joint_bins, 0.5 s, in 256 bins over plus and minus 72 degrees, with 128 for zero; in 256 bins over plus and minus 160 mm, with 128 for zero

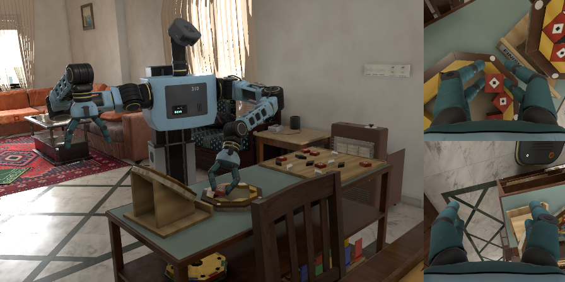R joints 129 98 -103 113 -85 116 106, 337 -465 1061, 0 0 -100, 0 100 0, 112, tips 19 -66 131, 19 66 131, -19 66 131, -19 -66 131. L joints 85 17 -102 85 -111 39 -39, 560 -86 886, 39 -51 -77, -53 -81 26, 30, tips 19 24 131, 19 -23 131, -19 -24 132, -19 24 131. Torso joints 673. Base. Camera 1610 -652 1342, -87 44 -24, 46 89 -4

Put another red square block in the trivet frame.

128 128 128 128 128 128 128 255 128 128 128 128 128 128 128 128 128 128 128 128 125 126 127 126 125 126 130 70 128 128 128 128 128 128 128 129 127 128 127 128 128 128 128 128
